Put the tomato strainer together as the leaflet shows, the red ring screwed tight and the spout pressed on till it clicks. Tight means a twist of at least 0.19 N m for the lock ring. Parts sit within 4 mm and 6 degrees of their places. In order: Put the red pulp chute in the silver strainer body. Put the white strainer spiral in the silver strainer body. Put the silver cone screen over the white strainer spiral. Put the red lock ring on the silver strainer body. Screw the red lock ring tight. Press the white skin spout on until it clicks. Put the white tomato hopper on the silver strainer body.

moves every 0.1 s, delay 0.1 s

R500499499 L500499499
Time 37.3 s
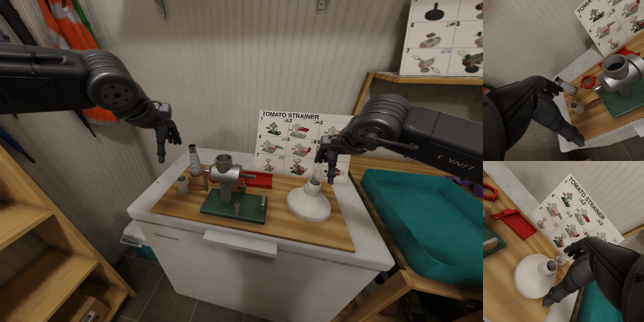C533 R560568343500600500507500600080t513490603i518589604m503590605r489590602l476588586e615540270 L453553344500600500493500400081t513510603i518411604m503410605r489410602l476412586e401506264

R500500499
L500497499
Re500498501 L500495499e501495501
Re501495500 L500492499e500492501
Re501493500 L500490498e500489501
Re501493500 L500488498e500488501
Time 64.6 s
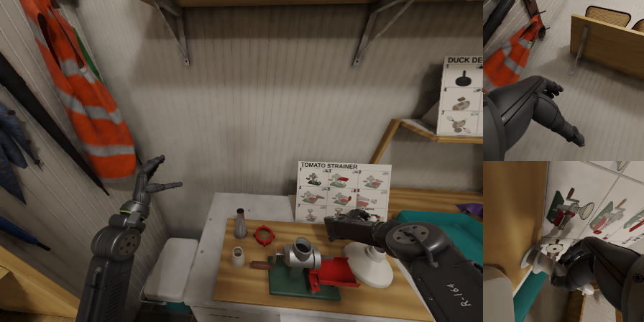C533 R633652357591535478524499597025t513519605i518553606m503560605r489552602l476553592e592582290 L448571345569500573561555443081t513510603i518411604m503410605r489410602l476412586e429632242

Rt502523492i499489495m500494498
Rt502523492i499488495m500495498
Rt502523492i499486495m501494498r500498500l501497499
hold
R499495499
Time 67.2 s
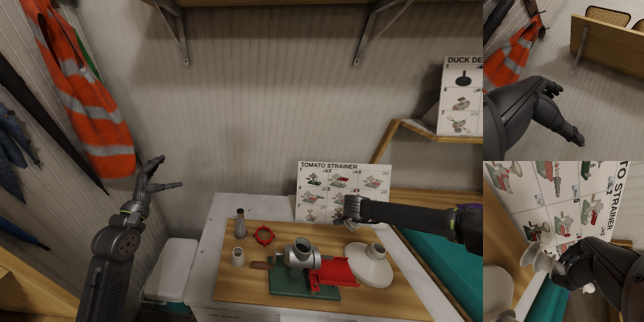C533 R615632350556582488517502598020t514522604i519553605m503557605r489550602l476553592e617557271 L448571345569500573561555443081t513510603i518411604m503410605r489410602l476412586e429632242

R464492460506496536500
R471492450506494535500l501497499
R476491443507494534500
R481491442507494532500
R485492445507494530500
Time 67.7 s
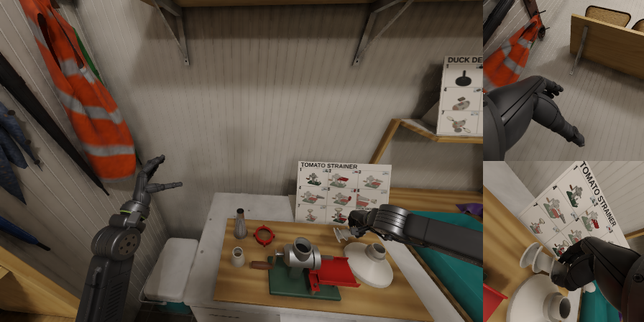C533 R600629330508600500509499600020t513522604i519554605m503557605r489550602l476552591e629559241 L448571345569500572561555443081t513510603i518411604m503410605r489410602l476412586e429632242

R487495454506494525500t499522493l502499500
R488498464505495521500
R488500474504497517500
R489502481503498514500
R488504488502498512500
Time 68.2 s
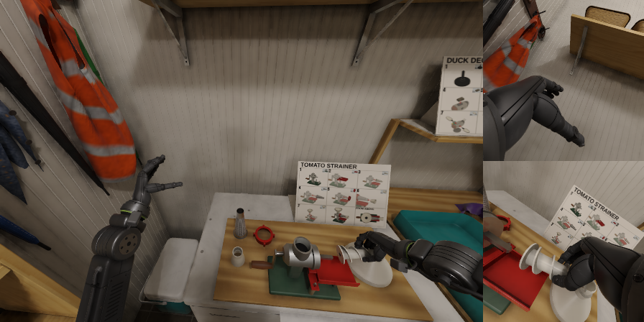C533 R593628314474596508503492600021t512522605i519553605m503557605r489550602l477554592e630562221 L448571345569500573561555443081t513510603i518411604m503410605r489410602l476412586e429632243

R489505492501498509500
R492503496501499506500t502523492l500498499
hold
hold
hold
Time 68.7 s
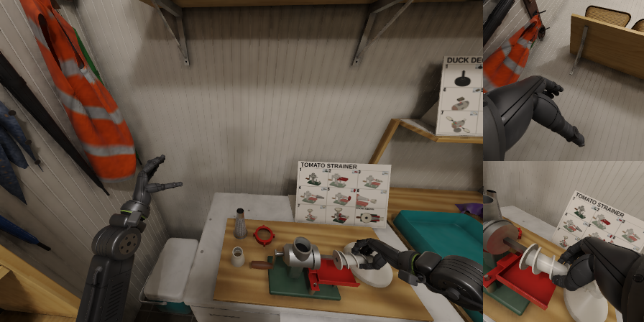C533 R589629311463593510502491600020t512522604i519553605m503557605r489550602l476553591e630562220 L448571345569500573561555443081t513510603i518411604m503410605r489410602l476412586e429632243

R498500499499501501500
R498500499498502502500
R497501500497503503500
R497500500498503504500
R494500500
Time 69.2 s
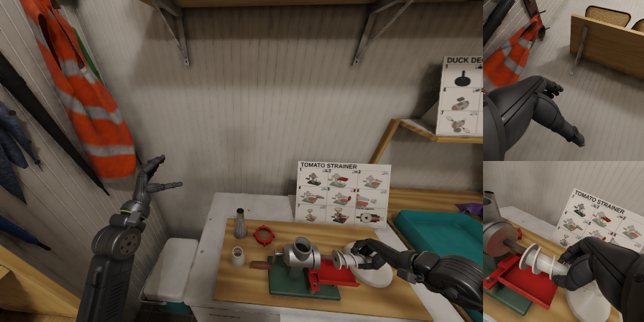C533 R589630312460592508505494600020t512522604i519553605m503557605r489550602l476553591e630562221 L448571345569500573561555443081t513510603i518411604m503410605r489410602l476412586e429632243

R492499500
R490499500500501500500
R491499500
hold
R496499499
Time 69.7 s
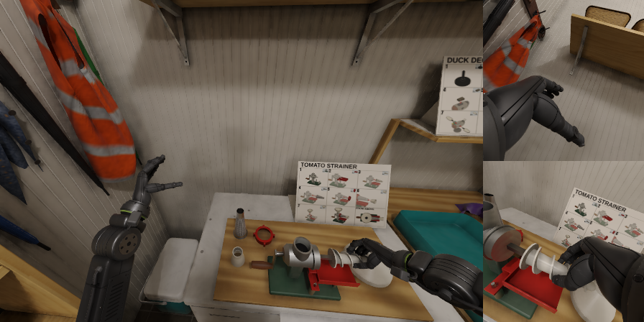C533 R586630312460591508507494600020t513522604i519553605m503557605r489550602l476553591e630562222 L448571345569500573561555443081t513510603i518411604m503410605r489410602l476412586e429632243

hold
Rt503522492l502499500
hold
hold
R499499499499499500500
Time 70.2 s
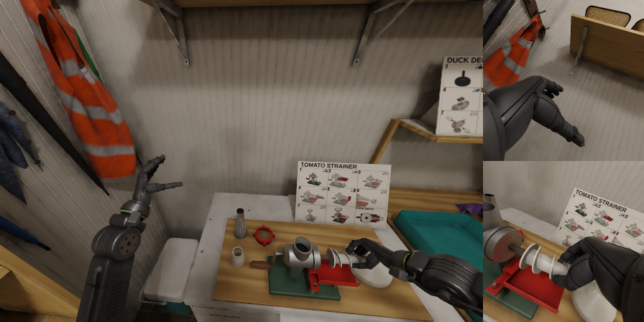C533 R585630312460591508507494600020t513522604i519553606m503557605r489550602l478554591e630562222 L448571345569500573561555443081t513510603i518411604m503410605r489410602l476412586e429632243

R499499500
R496499500
R493499500t502522493i498485495l500499500
R489499500
R487498500
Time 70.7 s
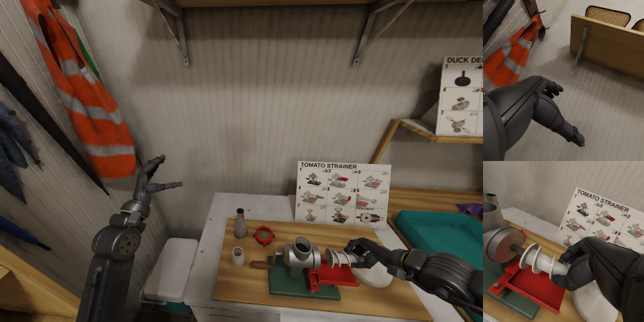C533 R583630312460591507506495600020t513522604i518553606m503557605r489550602l477554592e630562224 L448571345569500573561555443081t513510603i518411604m503410605r489410602l476412586e429632243

R484498500
R482499500
R483499500
R485499500
R488499500
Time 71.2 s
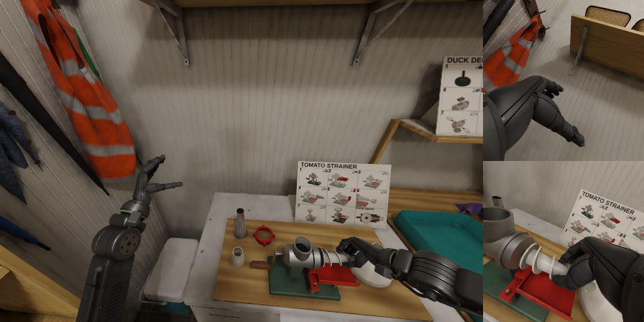C533 R577630313460591507506495600020t513522604i517553606m503557605r489550602l477554592e630562228 L448571345569500573561555443081t513510603i518411604m503410605r489410602l476412586e429632243

R491499500
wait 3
R499499499t502517495i500489496m500496499l500499500
Rt501506499i500496499m500499500
Rt500499500i500501500m500501500r500501500l500501500
Rt500499500m500501500r500502500l500502500
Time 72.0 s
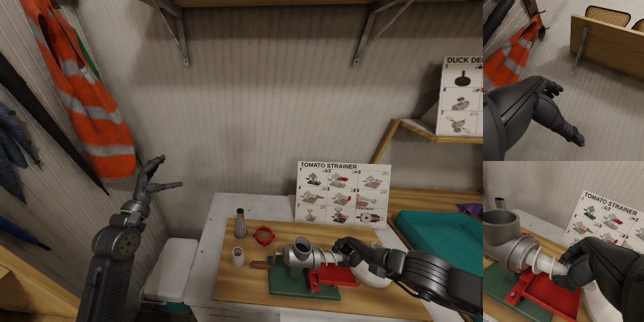C533 R575630313459591507506495600023t513520605i518554606m503558605r489550602l477554592e630562229 L448571345569500573561555443081t513510603i518411604m503410605r489410602l476412586e429632243

Rt500499500i500502500m500502500r500503500l500503500
Rt500498500i500502500m500503500r500503500l501503500
Rt500495500i500507500m500506500r500507500l501507500
Rt500490500i500512500m500510500r500511500l500512500
Rt500487500i500516500m500514500r500515500l500516500
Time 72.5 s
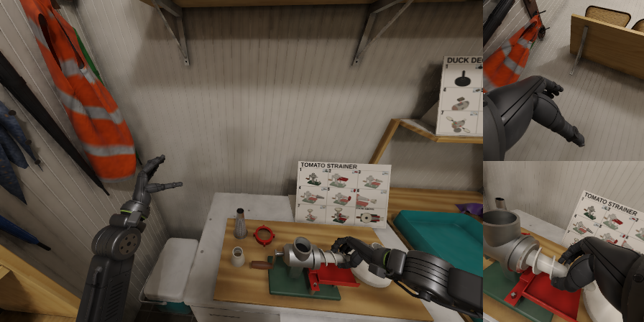C533 R575630313459591507506495600036t512515605i518562606m503565605r489558602l477563592e630562230 L448571345569500573561555443081t513510603i518411604m503410605r489410602l476412586e429632243

Rt500489500i500513500m500511500r500517500
Rm501505500
Rl500502499
Rl500502499
R499494498
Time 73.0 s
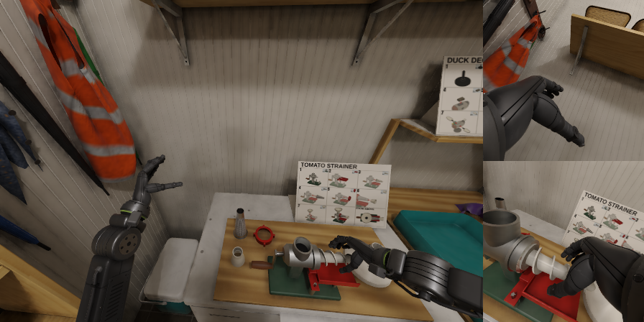C533 R575630313459591507506495600058t512504605i518575606m504575605r489575602l477575591e630562229 L448571345569500573561555443081t513510603i518411604m503410605r489410602l476412586e429632243

R499487498l500499500
R499479497
R499474497
R497468498500498496500
R491462501501497491500m500501500r500501500l500503500
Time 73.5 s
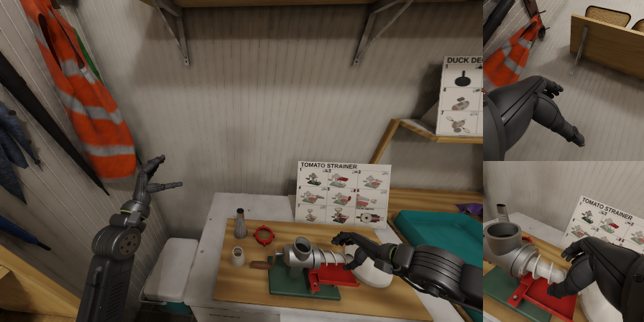C533 R575621312461592507506495600058t512504605i518575606m504575605r489575602l477574591e630561225 L448571345569500573561555443081t513510603i518411604m503410605r489410602l476412586e429632243

R477459507502495486500
R461460514502495482500t500498500i500502500m500502500r500502500l500503499
R445468521500496482500
R433479525499497483500t500497500i500503500m500503500r500503500l500502499e477474599
R426489526499497484500e459472607
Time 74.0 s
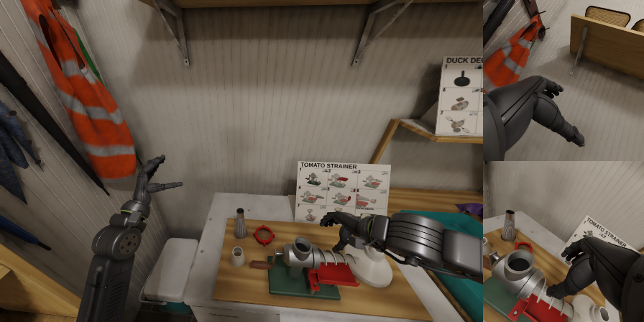C533 R558606319484598506498494600063t512502605i518577606m504577605r489578602l477578590e627555250 L448571345569500573561555443081t513510603i518411604m503410605r489410602l476412586e429632243

R424497525500497484500t500497500i500503500m500503500r500503500l500502499
R423503523502496484500e429473594
R422508522503493482500t500498500i500502500m500502500r500502500l500502499e411463583
R423513520505490479500e396452568
R424516520507488477500t500498500i500501500m500502500r500502500l500502500e382454551
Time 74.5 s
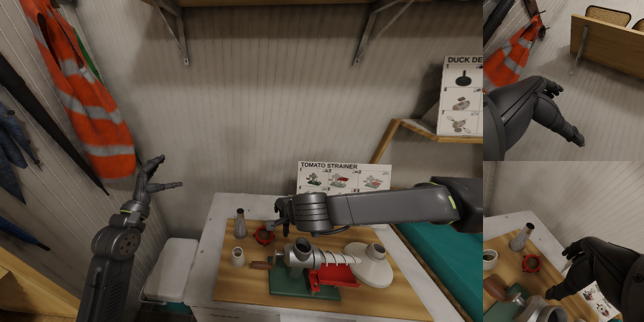C533 R525608330510599507488494599070t512498605i518581606m504580605r489581602l477581589e594540291 L448571345569500573561555443081t513510603i518411604m503410605r489410602l476412586e429632242

R425519519509486475500e381473536
R427523518510485473500e387497524
R431528518511483472500e401525516
R437533519511482471500e420550511
R452536519510483471500e436555504
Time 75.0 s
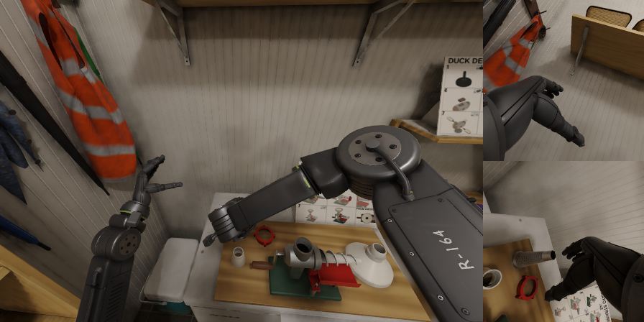C533 R495619340546584527463491592072t512497605i518581606m504582605r489582602l477582589e547541302 L448572345569500573561555443081t513510603i518411604m503410605r489410602l476412586e430633242

R468537518509485473500e449550498
R484535516507487477500e464542496
R495531513506490481500e478536496 Le498499501
R503527511505492485500e490531497
R508523509504494489500e496524498
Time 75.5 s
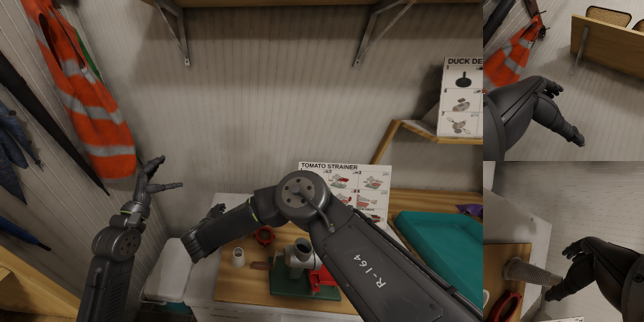C533 R487633348566561545445498584072t512497605i518581606m504582605r489582602l477582589e531559301 L449572345569500573561555443081t513510603i518411604m503410605r489410602l476412586e430632242

R508514507502496493500e499514499
R505507503e501508500
hold
hold
hold
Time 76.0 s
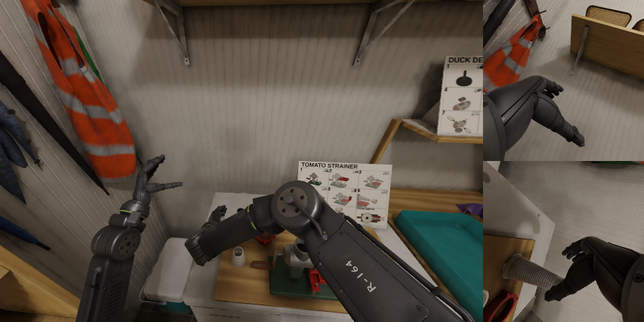C533 R488636350568556548442500582072t512497605i518581606m504582605r489582602l477582589e531563301 L449571345569500573561555443081t513510603i518411604m503410605r489410602l476412586e430632242

hold
hold
R502500498
R503500498
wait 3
R506505502t500501500m500498500r500498500e505508501
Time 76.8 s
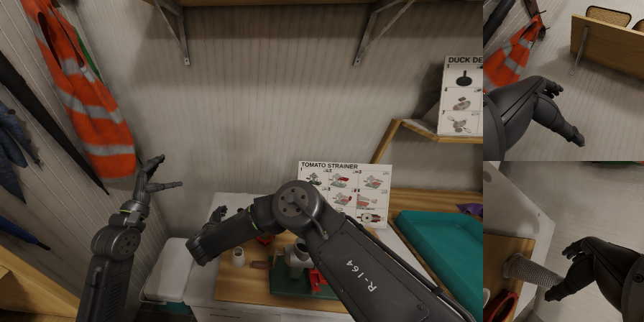C533 R489636350568556548442500582072t512497605i518581606m504582605r489582602l477582589e531563301 L449571345569500573561555443081t513510603i518411604m503410605r489410602l476412586e430632242

R510511506i500501500m499500500r500495500l500496502e511517502
R515518509t500509501i500497500m500498500e516522501
R518521511t500503500m500496500l500499500e516527501
R518521511t500502499i500493499r500496500l500496501e518526499
R516521509t500501499i500498499m500495500r500496500e516526498
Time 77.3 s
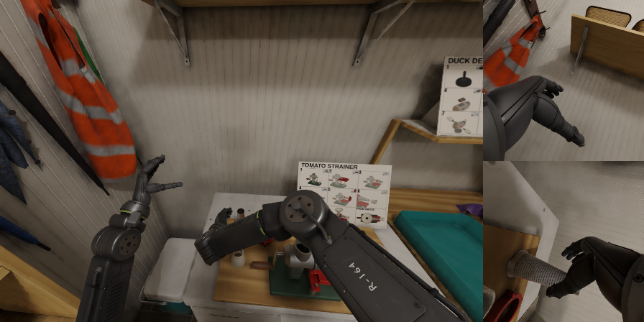C533 R494644354568556548442500582063t512502605i518577606m503578605r489577602l477577591e537572301 L449572345569500573561555443081t513510603i518411604m503410605r489410602l476412586e429632242

R513517508501499500500t500503500i500498500m500495500e514522497
R512515506i500499500m500499500e512518497
R510511505t501510500i500494500m500498499e508514498
R508509503t500501500i500501500m500499500e507512498
R505505502t500508500i500496500m500496500
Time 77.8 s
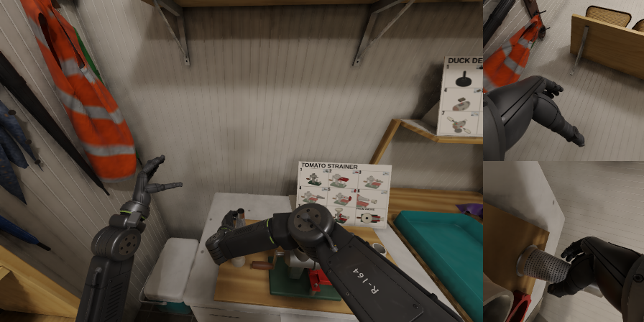C533 R499650357568555548442500581052t513509605i518573605m504574605r489574602l477573592e542580300 L448571345569500573561555443081t513510603i518411604m503410605r489410602l476412586e429632242

Rt500497500i500501500m500499500
Rm500501500
hold
Rm500501500
hold
hold
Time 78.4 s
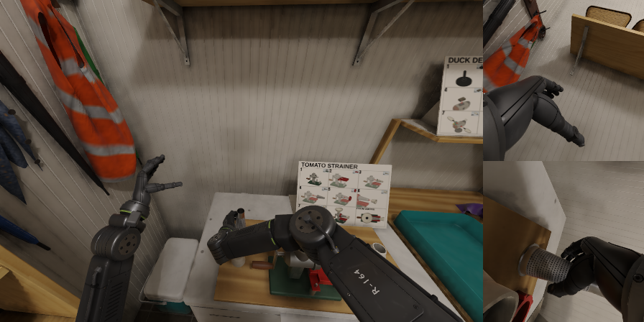C533 R500651358568555549442500581055t513506605i518573606m504573605r489574602l477573592e542581300 L448571345569500573561555443081t513510603i518411604m503410605r489410602l476412586e430632242

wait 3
Rt500504500i500496500m500495500r500495500l500498499
hold
Ri500496500m500495500r500495500l500498499
Rt500504500i500495500m500495500r500495500l500496500
Rt500504500m500495500r500495500l500494500
Ri500495500m500495500r500495500
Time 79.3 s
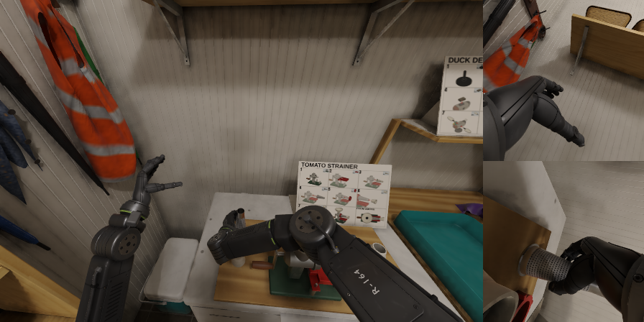C533 R500651358568555549442500581042t513511605i518567606m504565605r489566602l477567592e542581300 L448571345569500573561555443081t513510603i518411604m503410605r489410602l476412586e430632242

Rt500499500i500495500m500495500r500495500l500495500
Rt500501500i500499500m499500500r500495500l500496500
Rt500510498i500496499m500499499
Rt501520497i500493499m500498499
Rt502524495i500489498m500494499
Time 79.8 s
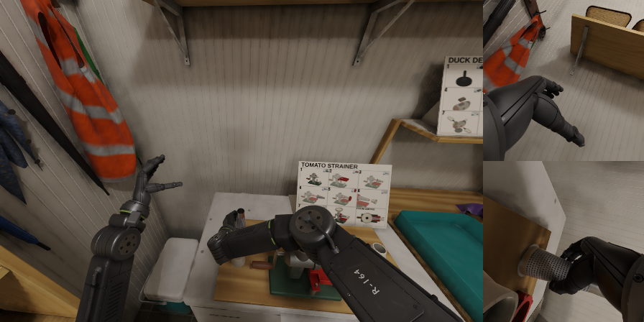C533 R500651358568555549442500581039t513513604i518565605m503564605r489560602l477562592e542581300 L448571345569500573561555443081t513510603i518411604m503410605r489410602l476412586e430632242

R500499499t502522495r500497499
R500499499t502523494i499486497m500491498r500495499l500497500
Rt502522495
R501497499
R501493499t502523495e505499500
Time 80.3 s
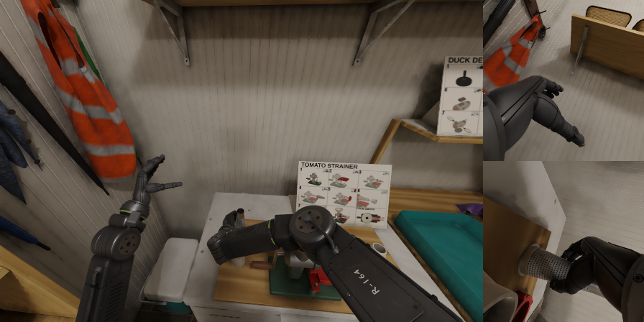C533 R499651358568555549442500581037t513513605i517564605m503562605r489559602l477559592e542581300 L448571345569500573561555443081t513510603i518411604m503410605r489410602l476412586e430632242

R501488499e508500501
R501484499e511501501
R501482499t500524494m501493498e509498502
R501481499e508494502
R501484499
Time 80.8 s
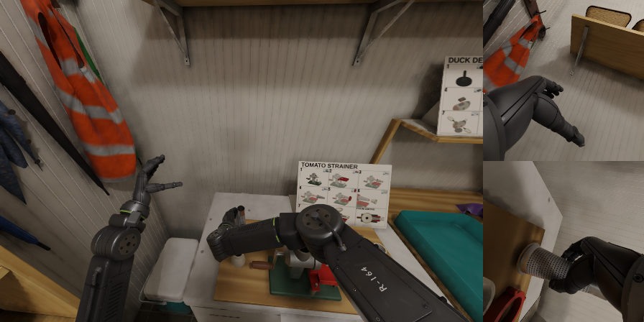C533 R499645357567556549442500581037t514513605i517565605m503562605r489558602l477559592e546580301 L448571345569500573561555443081t513510603i518411604m503410605r489410602l476412586e429632242

R501490499
Rt499524494
hold
hold
R507494497498502502500e505489503
